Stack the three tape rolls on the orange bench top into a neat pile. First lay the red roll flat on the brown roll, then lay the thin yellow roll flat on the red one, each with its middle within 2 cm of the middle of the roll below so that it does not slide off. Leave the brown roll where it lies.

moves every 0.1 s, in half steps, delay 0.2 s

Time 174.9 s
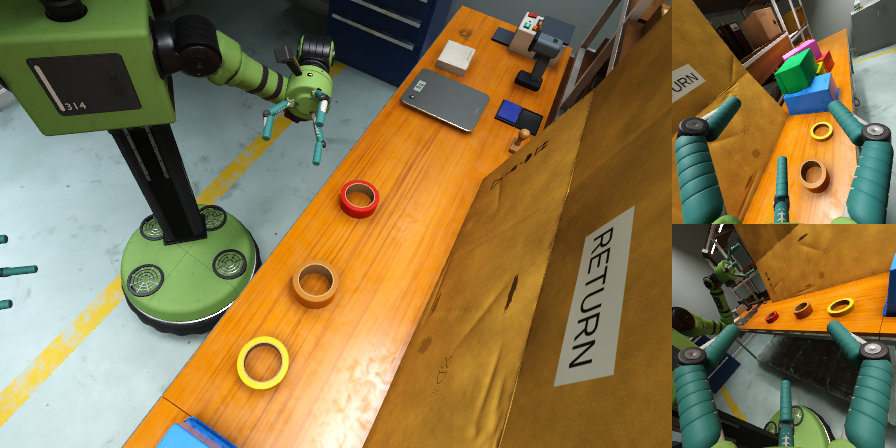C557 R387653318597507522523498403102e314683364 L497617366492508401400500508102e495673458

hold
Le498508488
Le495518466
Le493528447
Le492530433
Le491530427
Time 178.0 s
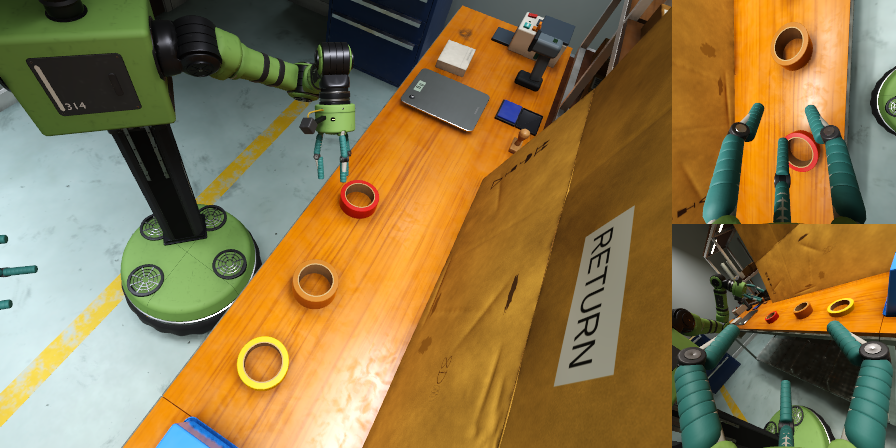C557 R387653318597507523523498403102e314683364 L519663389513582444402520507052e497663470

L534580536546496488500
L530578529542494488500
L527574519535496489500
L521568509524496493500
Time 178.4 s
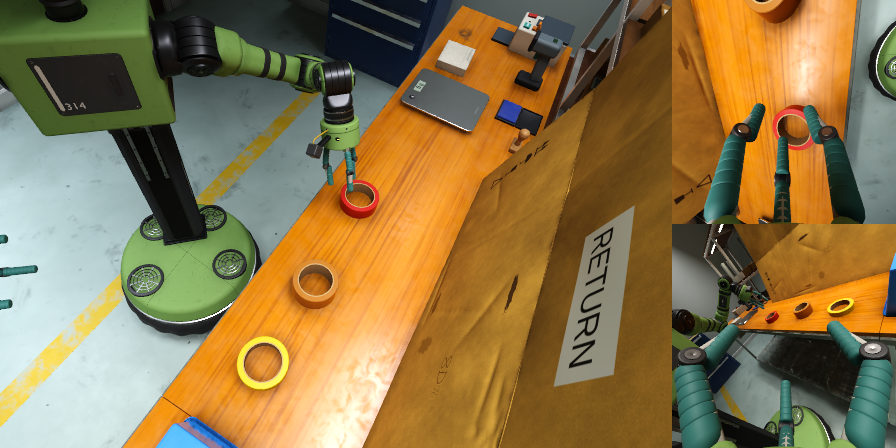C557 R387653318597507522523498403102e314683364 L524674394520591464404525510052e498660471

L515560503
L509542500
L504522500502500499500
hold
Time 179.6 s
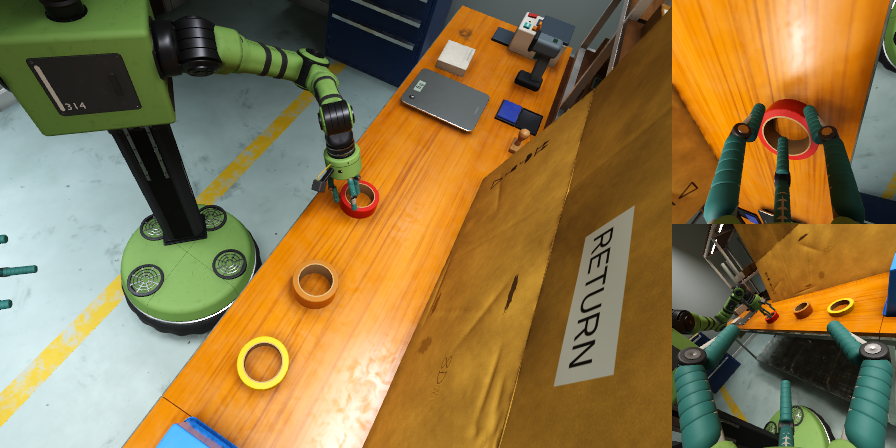C557 R387653318597507522523498403102e314683364 L529695395525595480405527512052e498658472

L504538495
L504528495
L503518496
hold
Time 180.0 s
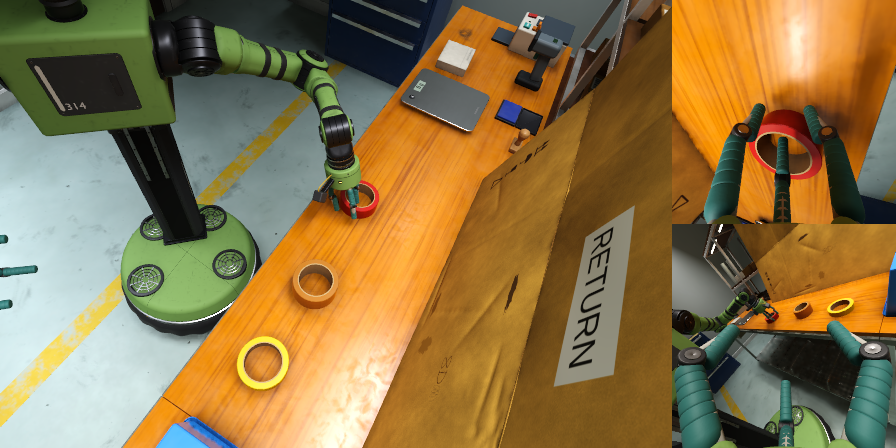C557 R387653318597507522523498403102e314683364 L530701394525595480405527512052e498659472

hold
L500502500500500500476
hold
hold
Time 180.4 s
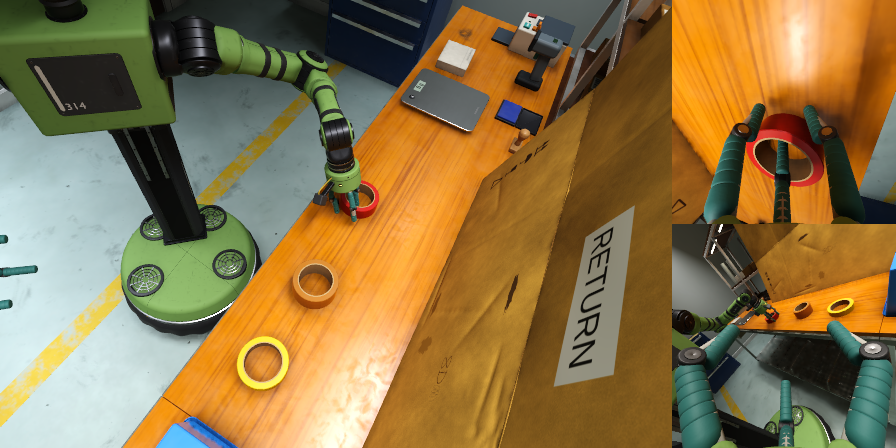C557 R387653318597507522523498403102e314683364 L530703394525595480405527512052e498660472

hold
L500500500500500500472
hold
hold
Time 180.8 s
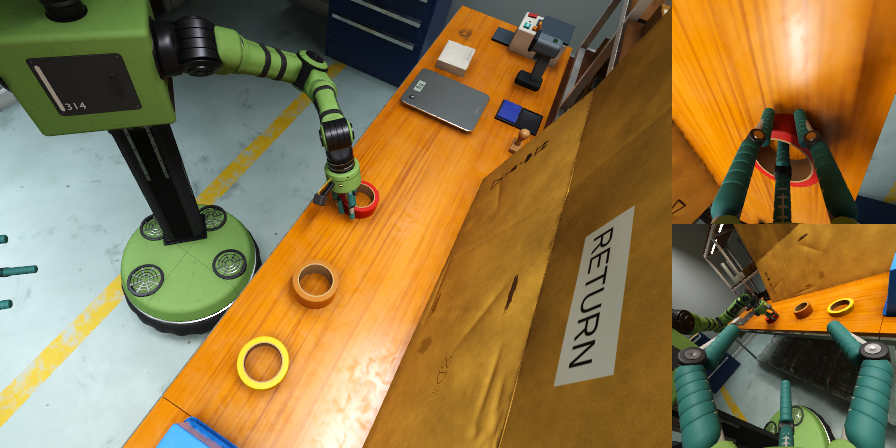C557 R387653318597507522523498403102e314683364 L530703394525595480405527512025e498660472

hold
L500498500
L500488500
L499474498
L497456495
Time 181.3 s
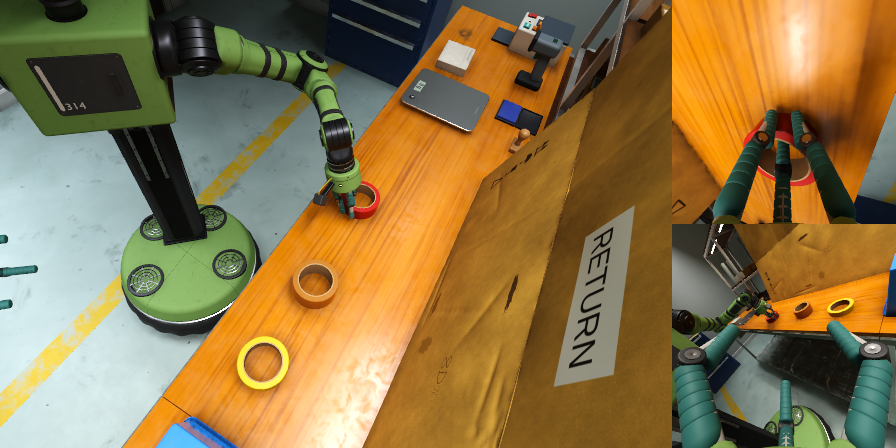C557 R387653318597507522523498403102e314683364 L530703394525595480405527512020e498660472

L495444491
L495442487
L494450485
L495466487
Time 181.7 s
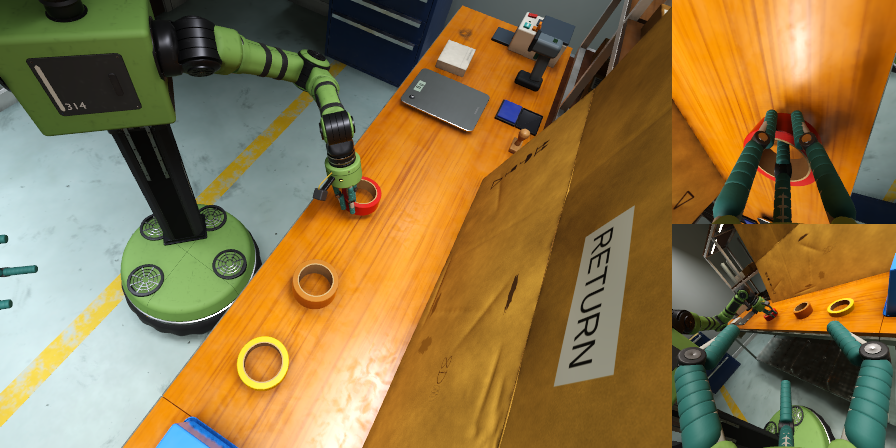C557 R387653318597507523523498403102e314683364 L530696393525595480405527512020e499658471

hold
hold
hold
hold
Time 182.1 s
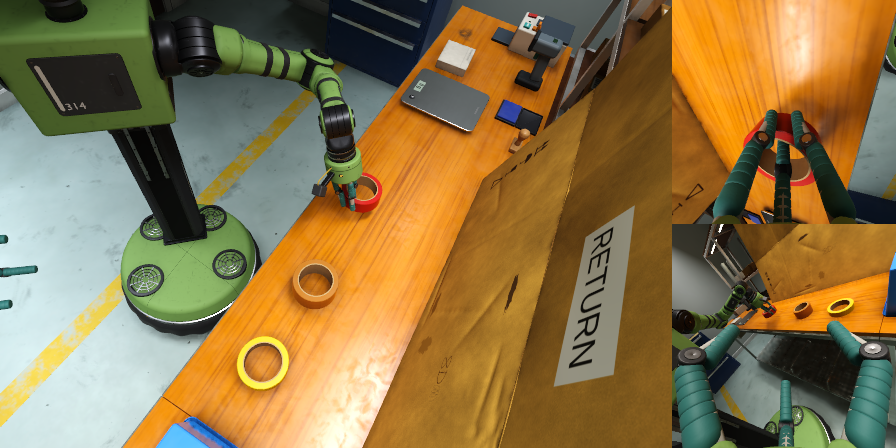C557 R387653318597507523523498403102e314683364 L529691391525595480405527512020e502656469

L490488483499502498500
L481478462499506498500
L467464434500510500500
L457456412500514500500
L450458399500516500500
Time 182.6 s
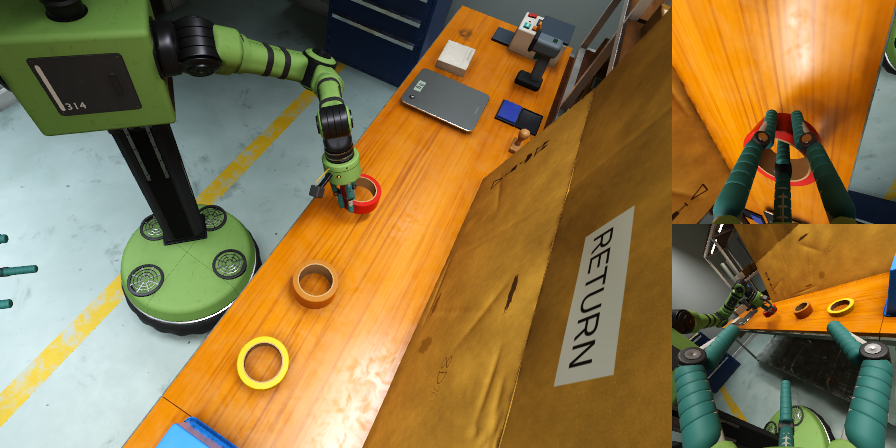C557 R387653318597507522523498403102e314683364 L526688386525595479405528515020e505653465

L448464396500516500500
L448474396500516500500e539304407
L446484392500514500500
L441494387499516503500
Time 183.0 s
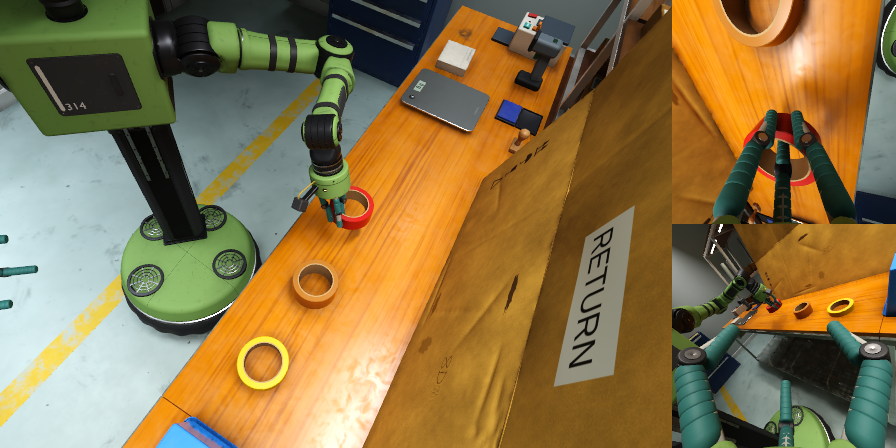C557 R388653318597507522523498403102e314683364 L519682370523595478407528523020e514629452

L433498377499518503500
L432500375499518503500
L435502381498518501500
L443510394497516502500
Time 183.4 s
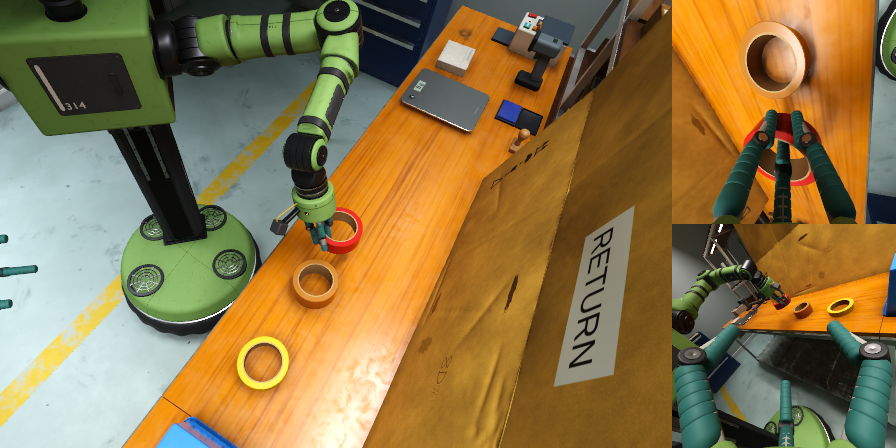C557 R387653318597507522523498403102e314683364 L509682352521595477409528531020e511604430

L452520410
L462532429
L474540453498504501500
L484544472
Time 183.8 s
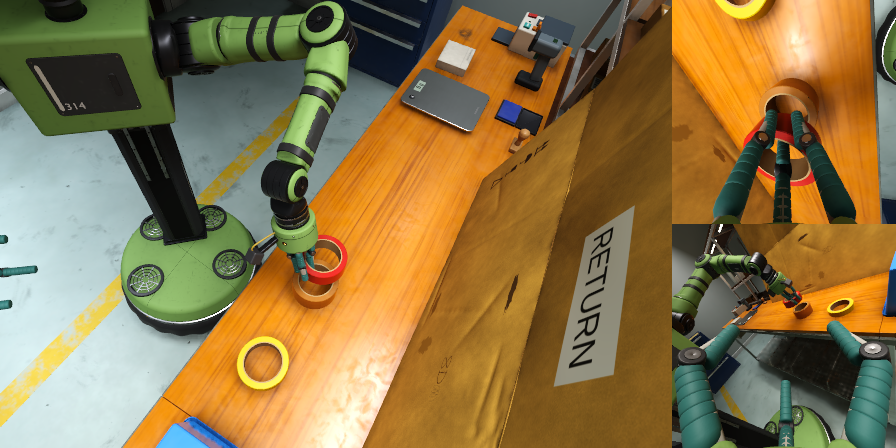C557 R387653318597507522523498403102e314683364 L501684337519595475411527536020e506599412

L493538488
L497528495
hold
L500506500
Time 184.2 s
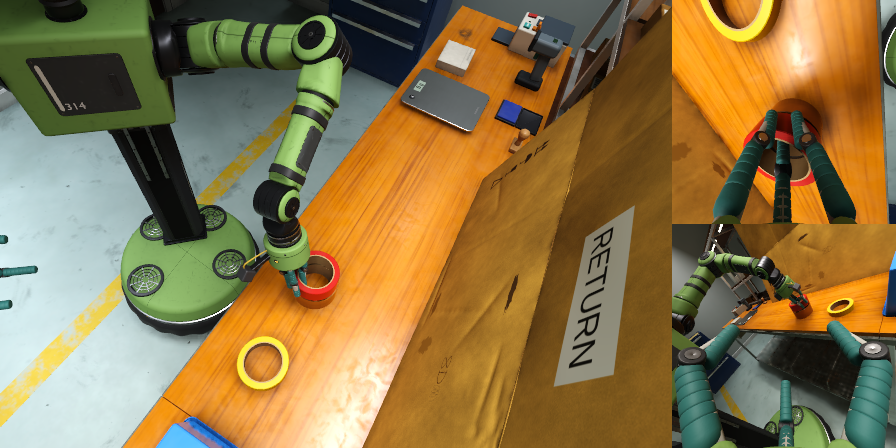C557 R387653318597507522523498403102e314683364 L499690333518595474411527537020e504601407

hold
hold
L500502500500500500522
hold
hold
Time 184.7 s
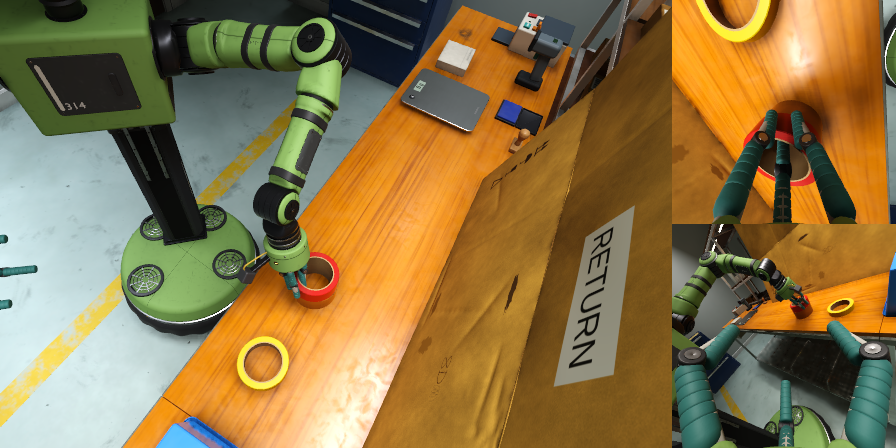C557 R387653318597507522523498403102e314683364 L499691333518595474411527538020e504601406

hold
hold
hold
L499492503
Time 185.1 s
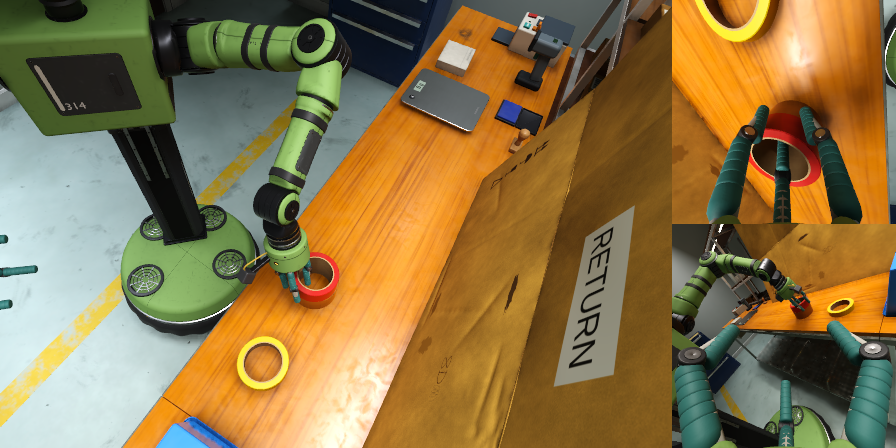C557 R387653318597507523523498403102e314683364 L499691333518595474411527537042e504601406

L497476504
L494454510e505486525
L490428515e505478534
L488408532
L487398555
